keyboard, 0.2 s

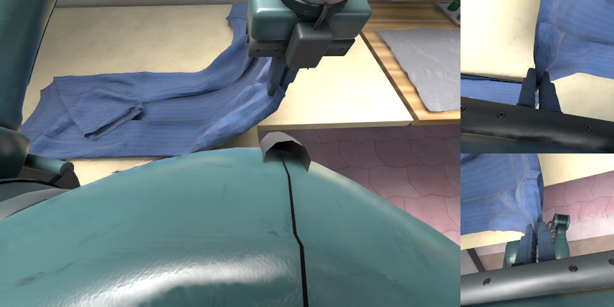R 72 204 227, -3 99 12, 100 2 5, 5. L 66 205 427, -2 100 0, -100 -2 -4, 7. Base. Head 12 62. Camera 1155, 0 88 47, 100 0 0

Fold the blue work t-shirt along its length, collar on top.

R> a16 r10 s1 l1 x5 L> a16 r10 s1 l1 x1
